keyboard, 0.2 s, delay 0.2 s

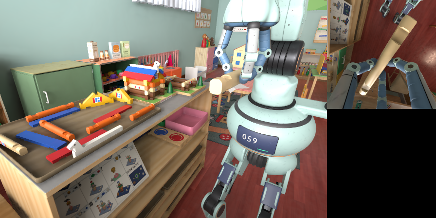R 158 83 374, 1 100 -1, 75 -1 -66, 25, tips 0 -20 149, 18 11 146, -17 12 145. Base. Camera 1197, 0 40 92, 100 -1 0

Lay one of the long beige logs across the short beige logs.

> x15 B 19 -1 -6.0
